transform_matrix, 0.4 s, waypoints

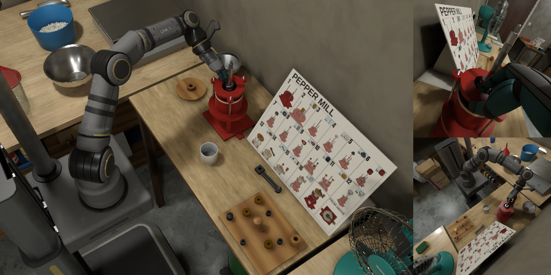R 562 89 184, 37 -21 -90, -24 -96 13, 7, tips 13 25 104, 13 53 105, 5 38 53. Base. Camera -2 -683 1183, 31 49 -81, 84 -54 0
matrix: 0.897 -0.238 0.373 0.562 -0.166 -0.962 -0.215 0.089 0.410 0.131 -0.903 0.184; gripper: 0.007; thumb: 0.013 0.025 0.104; index: 0.013 0.053 0.105; middle: 0.005 0.038 0.053
base: 0.000 0.000 0.000

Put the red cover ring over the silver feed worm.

matrix: 0.897 -0.239 0.372 0.563 -0.165 -0.962 -0.218 0.089 0.410 0.134 -0.902 0.176; gripper: 0.000; thumb: 0.014 0.051 0.094; index: 0.018 0.026 0.092
